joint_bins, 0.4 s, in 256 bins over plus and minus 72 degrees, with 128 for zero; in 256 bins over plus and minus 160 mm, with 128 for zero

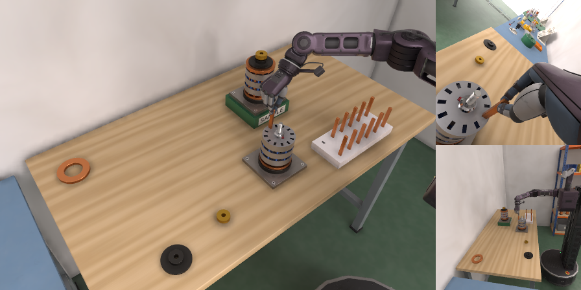R joints 89 12 -96 55 131 -60 -58, 566 71 204, -6 10 -99, 0 99 10, 0, tips 13 31 104, 14 44 106, 5 38 53, -9 36 47, -18 35 43. Torso joints 713. Base. Camera 19 681 891, 56 -42 -72, -60 -80 0

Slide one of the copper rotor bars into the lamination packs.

126 128 128 128 127 129 127 0 128 128 128 128 128 128 128 128 128 128 128 128 128 128 128 128 128 128 128
